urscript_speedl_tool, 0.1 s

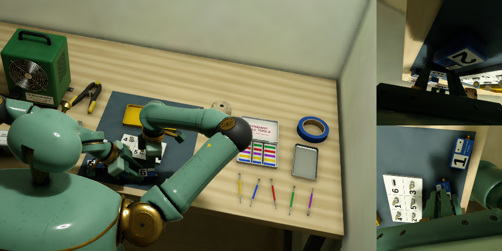R -9 1252 1054, 0 100 -1, 12 -1 -99, 8. L -48 1291 1040, 68 73 8, -12 0 99, 34. Camera 1310, 6 71 70, 100 -9 0

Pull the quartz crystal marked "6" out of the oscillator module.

speedl(in_tool([0.000, 0.000, 0.000, 0.00, 0.00, 0.00]), a=5) # right
rq_move(243) # right
speedl(in_tool([0.000, 0.000, 0.000, 0.00, 0.00, 0.00]), a=5) # left
rq_move(205) # left
